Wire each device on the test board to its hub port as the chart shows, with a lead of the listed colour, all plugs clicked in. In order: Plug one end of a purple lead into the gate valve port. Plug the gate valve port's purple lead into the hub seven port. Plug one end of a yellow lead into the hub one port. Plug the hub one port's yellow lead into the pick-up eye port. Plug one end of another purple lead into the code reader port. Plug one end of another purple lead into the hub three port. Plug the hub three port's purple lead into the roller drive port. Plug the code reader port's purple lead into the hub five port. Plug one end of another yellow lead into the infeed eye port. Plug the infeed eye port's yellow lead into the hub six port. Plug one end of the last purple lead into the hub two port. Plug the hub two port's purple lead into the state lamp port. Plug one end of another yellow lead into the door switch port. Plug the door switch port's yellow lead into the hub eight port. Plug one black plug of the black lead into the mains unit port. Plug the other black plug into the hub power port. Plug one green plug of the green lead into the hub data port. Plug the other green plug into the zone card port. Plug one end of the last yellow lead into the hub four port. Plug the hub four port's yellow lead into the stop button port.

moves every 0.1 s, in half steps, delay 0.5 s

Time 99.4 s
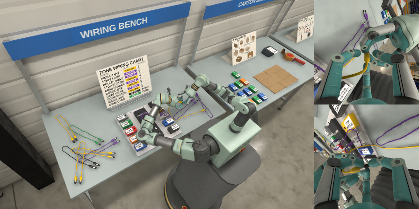C551 R574798497448577463581532451013t500485632i512507632m486507631e667785514 L569792494568560541549420535034t500525647i522488647m478488646e505778407

Lt500495500i495503500m504502500
Lt500495500i495503500m504502500
Lt500495500i495503500m504503500
Lt500500499i497502499m504503500
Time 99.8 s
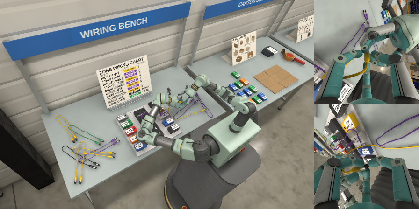C551 R574798497448577463581532451013t500485632i512507632m486507631e667785514 L569792494568560541549420535024t500520647i517490647m482490646e505778407

Li499500499m504503500
Lt500494498i493504497m504502498
Lt500487495i486508492m511506493
Lt500485493i482510489m515508490
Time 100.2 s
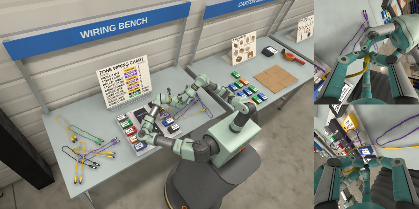C551 R574798497448577463581532451013t500485632i512507632m486508631e667785514 L569791494568560541549420535012t500514647i512493648m487492647e505778407

Lt500486493i483510489
hold
hold
hold
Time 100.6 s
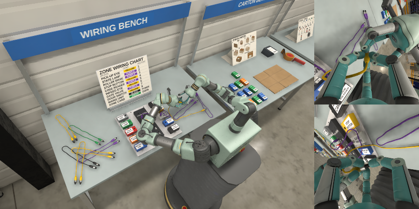C551 R574798497448577463581532451013t500485632i512507632m486508631e667785514 L569791494568560541549420535010t500513647i511494647m488494647e505778407

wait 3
Rt500504498i499499499m504495496
Rt500500499i499500500m501500500
Rt500498500i501501500m499501500
Rt500497500i503502500m498501500
Rt500496500i504502500m497501500
Rt500494500i506503500m495502500
Ri505503500m495503500
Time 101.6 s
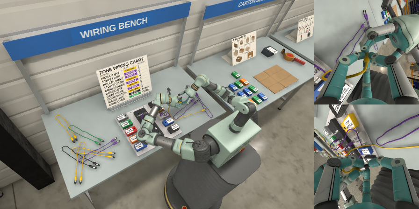C551 R574798497448577463581532451014t500485632i512507632m486508632e667785514 L569791494568560541549420535009t500512646i510494647m489493646e505778407

Rt500497501i504502501m497502501
Ri502502501
Lt500488494i484511490
hold
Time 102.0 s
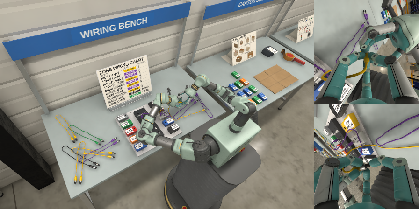C551 R574798497448577463581532451022t500480632i516509632m483510632e667785514 L569792494568560541549420535009t500512646i510494647m489493646e505778407

hold
hold
hold
R504496500
R510494504
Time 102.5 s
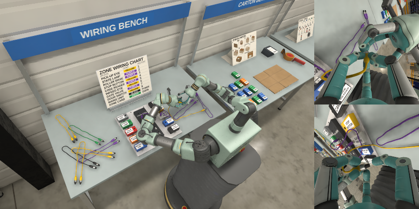C551 R574798497448577463581532451030t500477633i519511632m480512633e667785514 L569791494568560541549420535009t500512646i510494647m489493646e505778407

R529492512501500497500 L496492495
R552490520502502495500 L489486489498498501500
R585492523507504486500 L481480486487490499500
R617498521513504475500 L480476484471478499500
R644506518520506464500e593450511 L484478487449460497500
R658512517524508458500e603442507 L492484490431442496500
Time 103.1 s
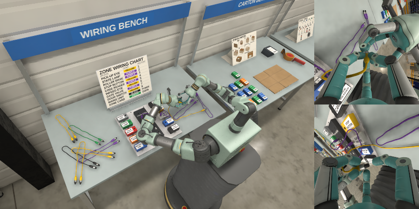C551 R575797497448577463581532451030t500477633i519512633m480512633e668784514 L569791494568560541549420535009t500512646i510494647m489493646e505778407

R666518514525510455500 L498490494419426497500t500487494i483512489m516510490
R666524514526510453500 L502494499413416499500t500485493i481513487m518511488e518446560
R656540511528510452500 L503492501414408501500t500484491i479514485m519512486
R640566509528510452500 L504494500419402503500t500483490i478514484m520512485
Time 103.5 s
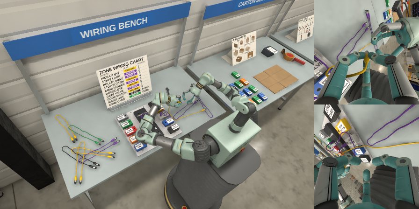C551 R590797501455584469583526451030t500477633i519512633m480512633e680779516 L566789492565564540545425548009t500512646i510494647m489493646e503774407

R617584506527510456500 L504494498425398507500
R592594503523508462500 L504494498428394510500t500483491m520512486
R565580501518506471500 L502494499434392514500
R539554501513504479500 L502494499440388518500
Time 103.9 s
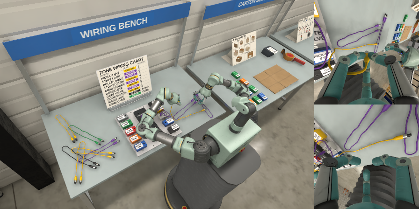C551 R612801504472594481585515449030t500477633i519512633m480512633e692772516 L565788491554578533520450584008t500512647i510494647m489494646e503768412

R519528499 L504496498448386521500
L504496498453384524500
L504496498461388525500t500482490i477513484
L504496498468396526500
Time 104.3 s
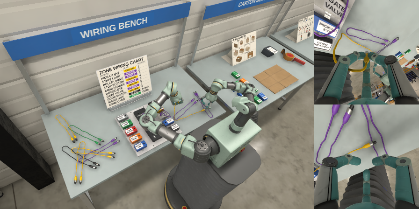C551 R632815506495600496584502446030t500477633i519512633m480512633e704768513 L566788492534592521465492593008t500512646i510494647m489494646e509757424

L504496498475416523500
L502496499484442518500
L501496497492466512500
Lt500485492i480511487m517510489
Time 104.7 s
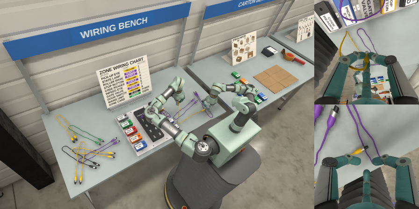C551 R635819506500600500584500445030t500477633i519512633m480512633e704769513 L565788492513599509418506557008t500512646i510494647m489494646e516748432

Lt500487494i483510490m514508492
hold
hold
hold
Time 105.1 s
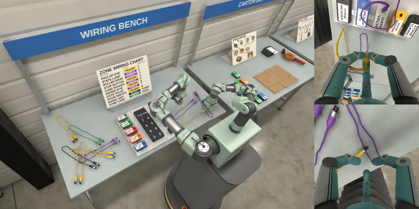C551 R635819507500600500584500445030t500477633i519512633m480512633e704769513 L566788492501600500402501522008t500512646i510494647m489494646e522743438

hold
hold
hold
L495498493
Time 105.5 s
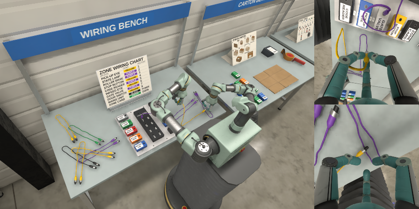C551 R635819506500600500584500445030t500477633i519512633m480512633e704769513 L565788492499600500402499519009t500512647i511494647m489493646e522743438

L489498485
R492496492 L474498468
R479496487 L458498450
R449496471 L442498433e442514444
R421498457 L433498422
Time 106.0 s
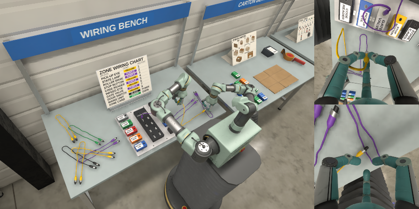C551 R635819506500600500584500445030t500477633i519512633m480512633e704769513 L566788492499600500402499519009t500512647i510494647m489493646e522743438

R414498454 L430498419499500498500
R422498459 L432498420
R450496473 L446496433
L462496451
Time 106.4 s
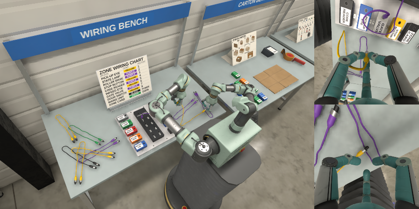C551 R634819506500600500584500445030t500477633i519512633m480512633e703769513 L563788488499600500402499519009t500512647i510494647m489493646e519743435

L480496472
hold
R501498497
hold
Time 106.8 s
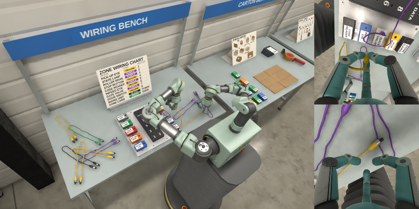C551 R623819500500600500584499445030t500477633i519512633m480512633e689772517 L552788477500600500402500519009t500512647i510494647m489493646e509745424

hold
hold
L497498493
L489498489
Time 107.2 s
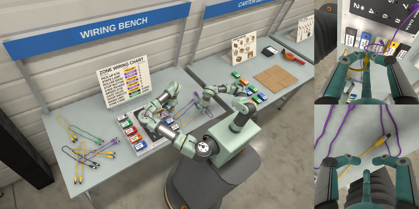C551 R619819498500600500584500445030t500477633i519512633m480512633e685772517 L548788471500600500402500519009t500512647i510494647m489493646e504745418

L472498479
L454498467
L437498457
L428496452
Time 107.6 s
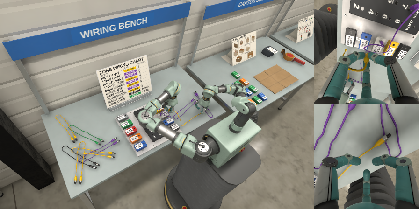C551 R619819498500600500584500445030t500477633i519512633m480512633e685773517 L547788471500600500402500519009t500512647i510494647m489493646e504745418

L433496454
L445496462
L466498475
L481498486
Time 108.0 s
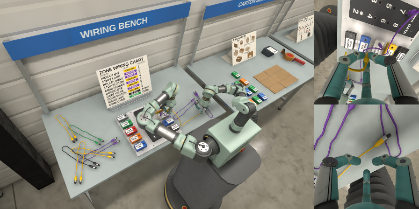C551 R619819498500600500584500445030t500477633i519512633m480512633e685773517 L542788467500600500402500519009t500512647i510494647m489493646e501745412

hold
hold
hold
L497498488500496500500
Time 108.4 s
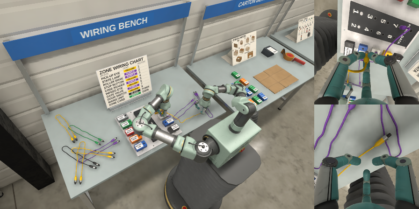C551 R619819498500600500584500445030t500477633i519512633m480512633e685773517 L533788462500600500402500519009t500512647i510494647m489493646e497745404

L490500476500492500500
L473506444500478500500
L456514414500466500500
L446526397500460500500
L446540395500462500500
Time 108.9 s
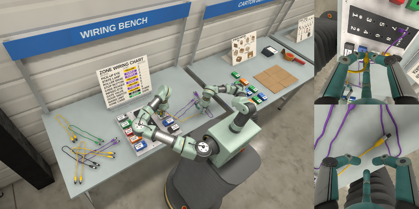C551 R619819498500600500584500445030t500477633i519512633m480512633e685773517 L532788461500600500402500519009t500512647i510494647m489493646e496744402

L457556416500474500500
L471570441500484500500
L484578466
L492576482
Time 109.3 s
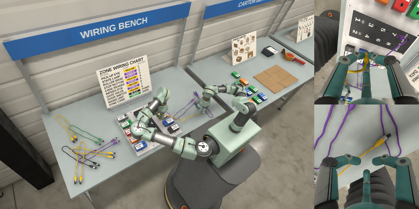C551 R619819499500600500584500445030t500477633i519512633m480512633e685773517 L527790453500600500400500508009t500512647i510494647m489493646e493747391

L498560490
L500540496
L503520497
hold
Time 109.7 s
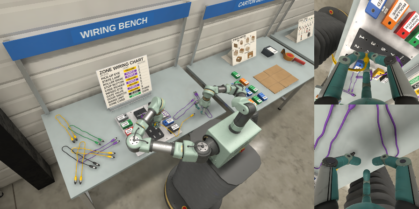C551 R619819498500600500584500445030t500477633i519512633m480512633e685773517 L521798440500600500400500494009t500512647i510494647m489493646e490753377

hold
hold
hold
hold
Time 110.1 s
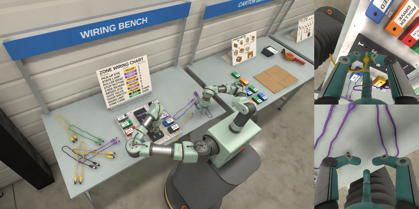C551 R619819498500600500584500445030t500477633i519512633m480512633e685773517 L520808439500600500400500493009t500512647i510494647m489493646e491758375

hold
R493498494500492500500
R480498489500482500500
R451498477500458500500
R425498466500438500500
R422498463500434500500e404494509 L499498498
R434496467500444500500e420498505
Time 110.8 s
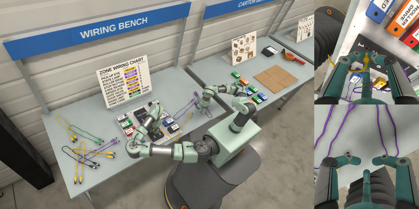C551 R619819498500600500584500445030t500477633i519512633m480512633e685773517 L520809439500600500400500493009t500512647i510494647m489493646e491758375

R460496477501464502500
hold
hold
hold
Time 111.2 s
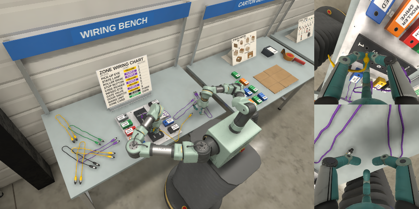C551 R612819495501600500593499464030t500477633i519512633m480512633e675771519 L520808439500600500400500493009t500512647i510494647m489493646e491758375

hold
hold
L502498499
hold
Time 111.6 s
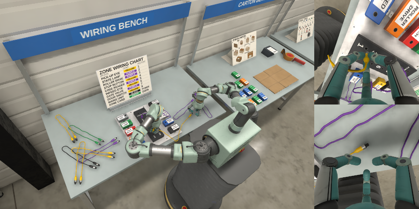C551 R605819492500600500599500484030t500477633i519512633m480512633e669771519 L520809439500600500400500493009t500512647i510494647m489493646e491758375

R502498499
R503498501
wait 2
R502498499
hold
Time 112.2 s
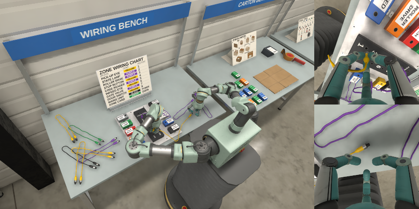C551 R605819492500600500599500484030t500477633i519512633m480512633e669772519 L520809439500600500400500493009t500512647i510494647m489493646e491758375

hold
hold
hold
hold
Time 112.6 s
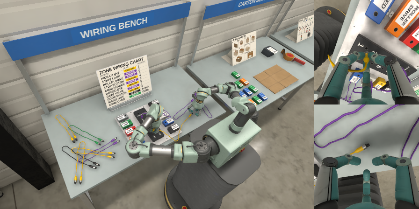C551 R605819492500600500599500484030t500477633i519512633m480512633e669772519 L520809439500600500400500493009t500512647i510494647m489493646e491758375

hold
hold
hold
hold
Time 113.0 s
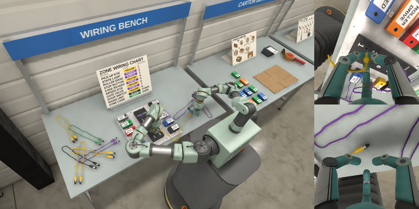C551 R605819492500600500599500484030t500477633i519512633m480512633e669772519 L520809439500600500400500493009t500512647i510494647m489493646e491758375

hold
hold
R501502502 L502498499
R499506507 L502500499
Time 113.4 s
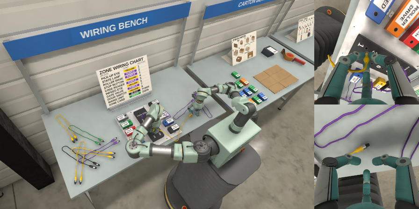C551 R605819492500600500599500484030t500477633i519512633m480512633e669772519 L520809439500600500400500493009t500512647i510494647m489493646e491758375

R492520518500502500500 L502506499498500501500
R489534531500504500500 L502514499496500500500
R488548533500506500500 L502520499
R490558528500506500500 L502522499495500498500
R494558518 L504522498
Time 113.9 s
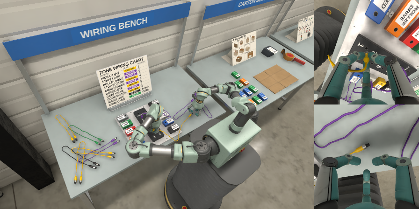C551 R605819492500600500599500484030t500477633i519512633m480512633e669772519 L520809439500600500400500493009t500512647i510494647m489493646e491758375

R497552508 L504522498
R499540503 L504522498
R502528499t500505500i497498500m504498500 L502522499
R502518499t500506500i496497500m505497500 L501522497
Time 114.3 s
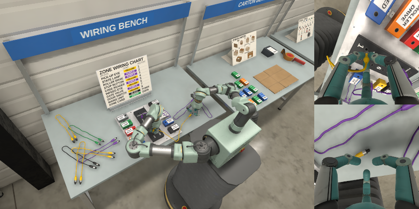C551 R603825496500600500598500482030t500477633i519512633m480512633e669775518 L520811439500600498400500493009t500512647i510494647m489493646e491760376

Ri496497500 L501522497t500486493i482511488m516509490
Rt500499500i499500500m501499500 L501524497t500485491i480512486m518511488
Rt500502498i495497497m505497497 L501524497t500483491i478513485m520512487
Rt500505497i493496496m507496496 L501524497t500483490i477514484m520512486
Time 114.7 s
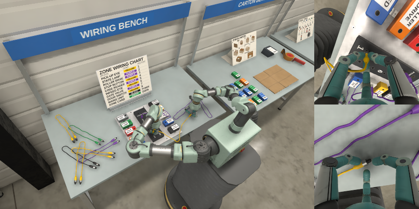C551 R602833498500600500598500481030t500477633i519512633m480512633e670779517 L520815439501600497400501493009t500512647i510494647m489493646e491762376

Ri493496496m507496495
R502494499m505497497 Li477513484
R502488499t500505497m505496496
R500472500i495497497m506496496
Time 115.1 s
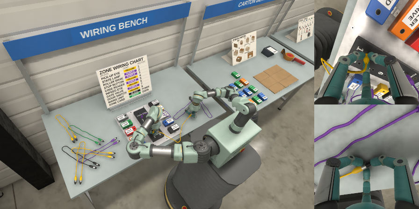C551 R602835498500600500598500481021t500481633i516509633m484509633e670780516 L520817439501600498400501493008t500511646i510494647m489493646e491763376

R500456500t500506496i494496496
R499450498m507495495
R501454497i494496496
R499466498m508494495
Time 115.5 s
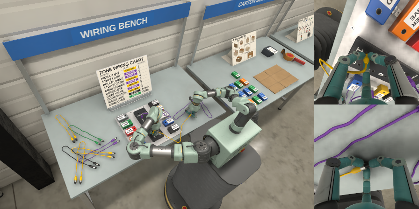C551 R602835498500600500598500481015t500483632i512507631m487508631e670780516 L520818439501600498400501493008t500511646i510494647m490493645e492763376

Ri493496495m508494494
R500490500t500506496
Rt500507496
Rm509493494
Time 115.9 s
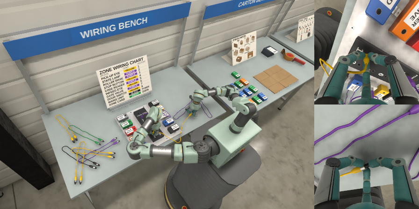C551 R603830498500600500598500481014t500484631i512507630m487508631e669777517 L520818439501600498400501493008t500511646i510494646m490493645e492763376

Rm509493493
hold
Ri493496495
Rt500508495
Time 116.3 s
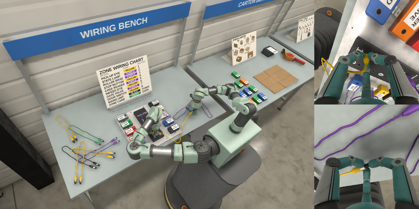C551 R602826498500600500598500481013t500484631i512507630m487508631e669774518 L520818439501600498400501493008t500511646i510494646m490493645e492763376

Ri492495495m510492492
hold
R497498499
hold
hold
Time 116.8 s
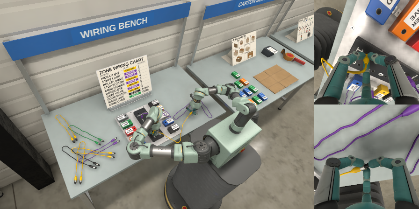C551 R603826498500600500598500481013t500484631i511507630m487508631e669774518 L520818439501600498400501493008t500511646i510494646m490493645e492763376

Rm510492491
hold
hold
L502512499
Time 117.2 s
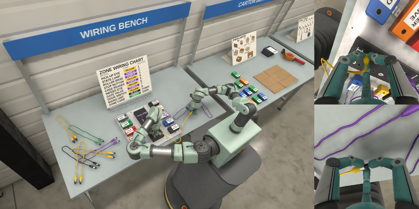C551 R602826498500600500598500481013t500484631i511507630m487507631e669774518 L520818439501600498400501493008t500511646i510494646m490493645e492763376

L502510499
L502504499
L501498497
L501494497
R502498499 L501492497
Rt500509494i493496496m510491491 L502492499
L502492499t500485492i480512487m517511489
Lt500487494i482511489m515510491
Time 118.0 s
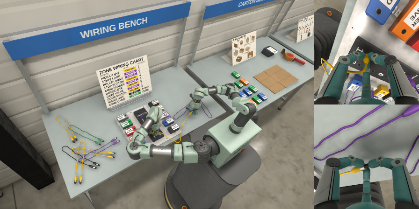C551 R602826498500600500598500481013t500484631i511507630m487507631e669774518 L520818439501600497400501493008t500511646i510494647m490493645e492763376

Lt500485492i480512487m517511489
Lt500483491i478513485m520512487
Lt500482490i477514484m521513486
hold
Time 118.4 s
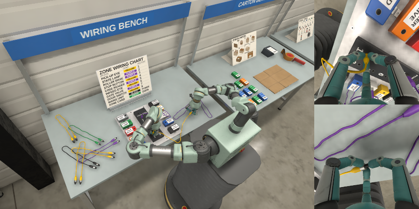C551 R602826498500600500598500481013t500484631i511507630m487507631e669774518 L520817439501600497400501493008t500511646i510494647m489493646e491763376

hold
R501490497497502503500 Lt500491496i488507493m511507494
R499476498493506509500 Lt500499500i499500500m501500500
R492444497480512526500 Lt500501500i501499500m499499500
R482412494469518541500 Lt500503499i502499499m498499499
R468386490456524555500 Lt500504499i503499499m497499499
R453378485448526563500 Lt500507500i507496499m493497500
R438390480445526562500 L502496499
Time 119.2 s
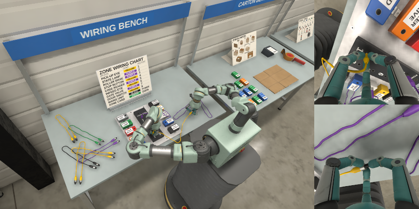C551 R602825498500600499598500480013t500484631i511507630m487507631e669774518 L520817439501600497400501493009t500512647i511494647m489493646e491763376

R428410478447522555500 L501494497t500504500i504498500m497499500
R438440480459518541500 L501482497
R457464485472510527500i494496497m510490491 L501470497
R479482491486506514500 L501452497
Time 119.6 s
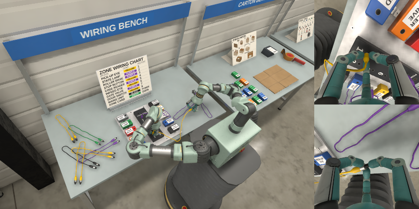C551 R597810496474595481593519468013t500484631i511507630m487507631e678777517 L520817439501600497400501493018t500517646i515491647m485491646e491762376

R491490495 L504436498
L504420498
L504410500500504500500
L512408508502516495500
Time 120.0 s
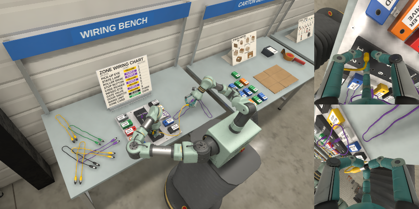C551 R586799493450579464583530452013t500484631i511507630m487507631e678786513 L520815439501600497400501493026t500521646i519489647m482489646e491761376

L525412518509532490500t500504500i503498500m497498500
L545428535516558482500
L561444548527582476500
L575456560537600474500
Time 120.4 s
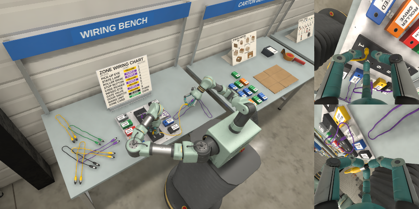C551 R585798492448577463581532451013t500484631i511507630m487507631e677787513 L520806439501600497400501493026t500521646i519489647m482489646e491758377

L581464566544610475500e506524536
L585466569552612479500e509534537
L585468569557612481500
L585466569563608485500
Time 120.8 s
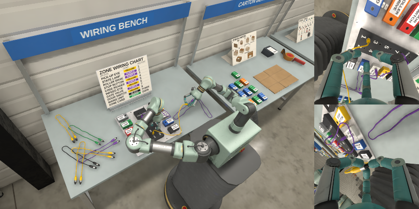C551 R585798492448577463581532451013t500484631i511507630m487507631e677787513 L525793443508600503402507518033t500525646i521488647m479488646e491750380

L585468569567606489500
L585468569573602494500
L585468569578600496500
L585468569582596500500
